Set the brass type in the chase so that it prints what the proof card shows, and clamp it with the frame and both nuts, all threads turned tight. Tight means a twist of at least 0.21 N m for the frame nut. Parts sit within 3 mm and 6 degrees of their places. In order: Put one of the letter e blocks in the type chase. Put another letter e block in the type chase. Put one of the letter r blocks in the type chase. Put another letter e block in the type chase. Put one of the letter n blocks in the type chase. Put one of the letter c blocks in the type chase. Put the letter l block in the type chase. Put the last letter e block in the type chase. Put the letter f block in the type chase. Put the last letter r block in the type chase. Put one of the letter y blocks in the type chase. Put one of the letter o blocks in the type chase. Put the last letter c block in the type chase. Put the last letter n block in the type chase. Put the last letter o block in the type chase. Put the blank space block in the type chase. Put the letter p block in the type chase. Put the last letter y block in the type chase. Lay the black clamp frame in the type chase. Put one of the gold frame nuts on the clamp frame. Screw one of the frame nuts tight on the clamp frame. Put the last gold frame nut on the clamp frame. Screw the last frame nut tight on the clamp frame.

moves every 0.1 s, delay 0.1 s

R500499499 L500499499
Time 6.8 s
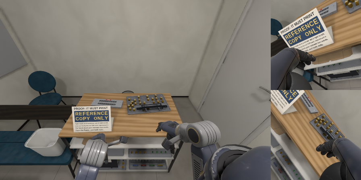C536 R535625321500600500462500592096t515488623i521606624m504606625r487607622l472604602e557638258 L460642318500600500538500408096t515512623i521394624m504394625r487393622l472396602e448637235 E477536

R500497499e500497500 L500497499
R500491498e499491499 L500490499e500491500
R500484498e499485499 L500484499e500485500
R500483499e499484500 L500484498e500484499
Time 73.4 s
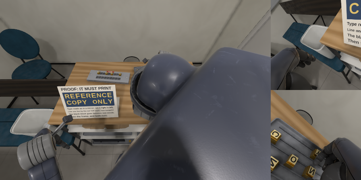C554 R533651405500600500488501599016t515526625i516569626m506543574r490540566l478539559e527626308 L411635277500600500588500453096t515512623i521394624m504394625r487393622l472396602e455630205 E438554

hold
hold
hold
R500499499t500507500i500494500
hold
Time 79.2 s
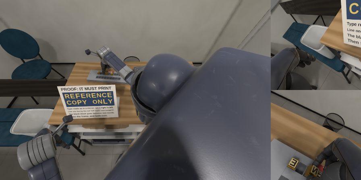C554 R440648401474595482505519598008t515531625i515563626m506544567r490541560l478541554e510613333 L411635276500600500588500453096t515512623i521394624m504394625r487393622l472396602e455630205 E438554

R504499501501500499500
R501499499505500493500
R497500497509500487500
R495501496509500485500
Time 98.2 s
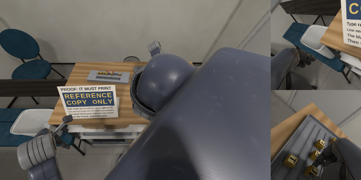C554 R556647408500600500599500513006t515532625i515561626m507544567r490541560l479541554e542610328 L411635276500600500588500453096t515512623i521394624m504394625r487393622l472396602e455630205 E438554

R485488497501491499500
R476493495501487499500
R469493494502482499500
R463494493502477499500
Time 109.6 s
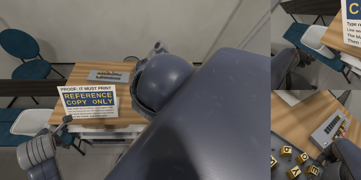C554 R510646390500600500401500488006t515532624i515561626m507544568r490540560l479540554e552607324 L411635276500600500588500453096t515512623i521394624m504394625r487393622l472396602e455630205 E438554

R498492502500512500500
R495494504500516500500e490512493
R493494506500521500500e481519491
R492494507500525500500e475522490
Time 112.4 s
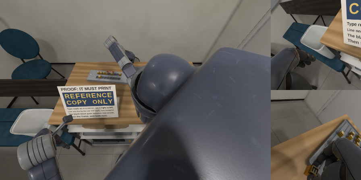C554 R487643416500600500592500538006t515532624i515561626m507544568r490540560l479540554e501606339 L411635276500600500588500453096t515512623i521394624m504394625r487393622l472396602e455630205 E438554

R500505500500509500500
R501514499
R500518498
R500516498
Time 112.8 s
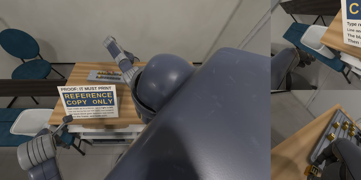C554 R487648417500600499597500525006t515532624i515561626m507544568r490540560l479540554e497602341 L411635276500600500588500453096t515512623i521394624m504394625r487393622l472396602e455630205 E438554

R500511499501500500500
R501507499
R501504499
hold
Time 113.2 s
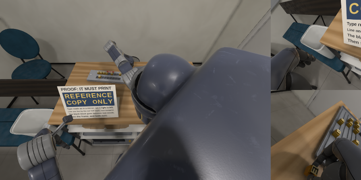C554 R487653417500600500597500525006t515532624i515561626m507544568r490540560l479540554e497603340 L411635276500600500588500453096t515512623i521394624m504394625r487393622l472396602e455630205 E438554

R500500498
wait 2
Rt500504499i501496499r500501500
Rt500501500i500499500
Rt500499500i500501500r500499500
Rt500498500i500502500r500499500
Rt500496500i500503500
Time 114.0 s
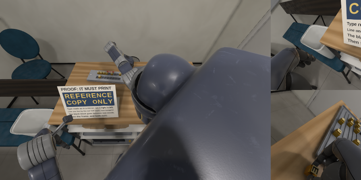C554 R487653417500600500597500525007t515531624i515563626m507544568r490540560l479540554e497603340 L411635276500600500588500453096t515512623i521394624m504394625r487393622l472396602e455630205 E438554

Rt500495500i499504500
Rt500495500i499505500m500500502r500500502l500500502
Rr500501504l500499504
Rm500501503
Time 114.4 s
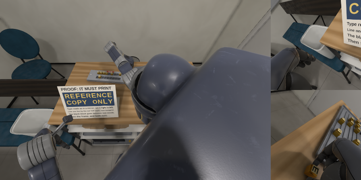C554 R487654417500600500597500525015t515526624i515567626m507544569r490540561l479540555e497603340 L411635276500600500588500453096t515512623i521394624m504394625r487393622l472396602e455630205 E438554

Rm500500502r500500503
R501498499m500500502l500500502
R501494499m499500502r500500502
R500488499m499500502
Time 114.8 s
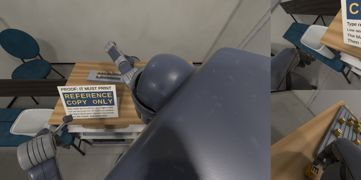C554 R487653417500600500597500525016t515525624i515569626m507544572r491540565l479539559e497603340 L411635276500600500588500453096t515512623i521394624m504394625r487393622l472396602e455630205 E438554

R500482499m500500502
R501480498500499500500
R501486498500495500500m500500502
R501494499500491500500e509505498
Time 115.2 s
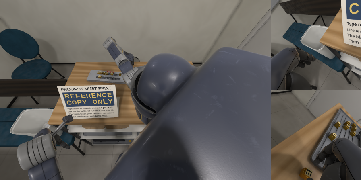C554 R487646417500600500596500526016t515525624i515569626m506544573r491541566l478539560e498602340 L411635276500600500588500453096t515512623i521394624m504394625r487393622l472396602e455630205 E438554

R502498499500487500500
R503498499500482500500
R503498499500477500500
R503498499500474500500
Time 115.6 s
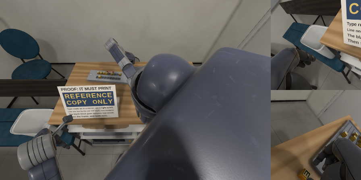C554 R488645417500600500588500548016t515525624i515569626m506544574r491541566l478539560e503607338 L411635276500600500588500453096t515512623i521394624m504394625r487393622l472396602e455630205 E438554

R503498499500472500500
R503498500500471500500
R503499500500470500500
R504499499500470500500e521511487
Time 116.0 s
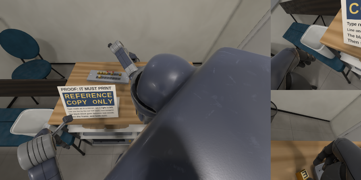C554 R489645418500600499559500581016t515525624i515569626m506544574r491541566l478539560e511614331 L411635276500600500588500453096t515512623i521394624m504394625r487393622l472396602e455630205 E438554

R504498499500471501500e520508488
R503498499500471501500e517506489
R503499500501471500500
R503500500501473500500
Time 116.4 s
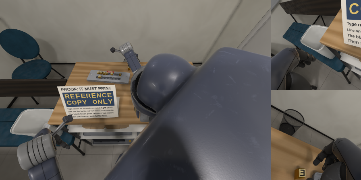C554 R490645418500600499518501598016t515525624i515569626m506544574r491541566l478539560e519618326 L411635276500600500588500453096t515512623i521394624m504394625r487393622l472396602e455630205 E438554

R503499499500476500500
R503499499500480500500
R502499499500484501500
R501499499500489501500
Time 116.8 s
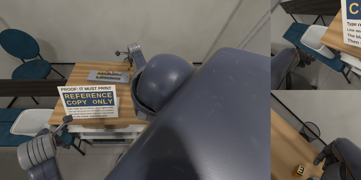C554 R491645418500600500481500598016t515525624i515569626m506544574r491541566l478539560e525619324 L411635276500600500588500453096t515512623i521394624m504394625r487393622l472396602e455630205 E438554

R501499499500494500500
hold
hold
R494505498
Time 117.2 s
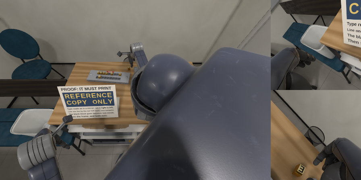C554 R491645418500600500475500597016t515525624i515569626m506544574r491541566l478539560e525618324 L411635276500600500588500453096t515512623i521394624m504394625r487393622l472396602e455630205 E438554

R489510497
R490513497
R494513497
R498511498
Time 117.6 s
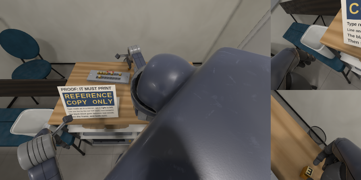C554 R487651417500600500475500597016t515525624i515569626m506544574r491541566l478539560e524620323 L411635276500600500588500453096t515512623i521394624m504394625r487393622l472396602e455630205 E438554

R500508498
hold
hold
R501499499
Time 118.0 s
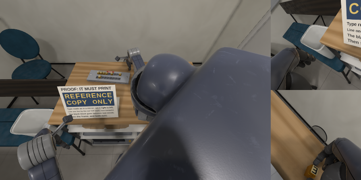C554 R487653417500600500475500597016t515525624i515569626m506544574r491541566l478539560e523620322 L411635276500600500588500453096t515512623i521394624m504394625r487393622l472396602e455630205 E438554

Rt500505500i500493500
hold
R500499499i501493499
Rt500504500i500497499
Rt500502499i501495499m500500499
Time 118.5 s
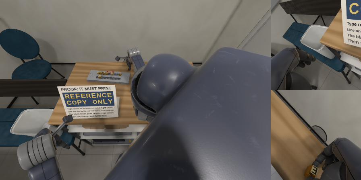C554 R487653417500600500475500597010t515529625i515563626m506544575r491541566l478539560e523620322 L411635276500600500588500453096t515512623i521394624m504394625r487393622l472396602e455630205 E438554

Rt501505499i501493499m500500497r499500497l500500498
Rl501500497
Rm500500497r500500497
Rm500500497r500500497l501500498
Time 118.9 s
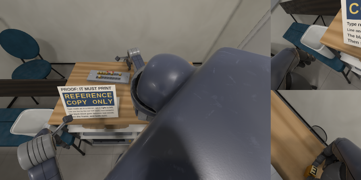C554 R487653417500600500475500597009t515529625i515562626m506544571r490540563l479539557e523620322 L411635276500600500588500453096t515512623i521394624m504394625r487393622l472396602e455630205 E438554

Rm500500497l500501498
hold
R501496499m500500498r500501498l500501498
R501492499
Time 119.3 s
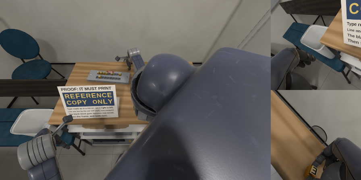C554 R487653417500600500475500597009t515529625i515562626m506544569r490541561l479540555e523620322 L411635276500600500588500453096t515512623i521394624m504394625r487393622l472396602e455630205 E438554

R500485499
R500479499
R498478496499501501500e503495507
R493483492497504502500
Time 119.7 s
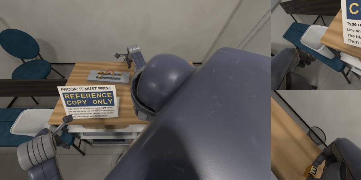C554 R487647417500600500476500597010t515529625i516562626m506544568r490541560l479541554e523619324 L411635276500600500588500453096t515512623i521394624m504394625r487393622l472396602e455630205 E438554

R487487487495507503500
R480488482494509505500
R476490477493511506500
R473493473492511506500
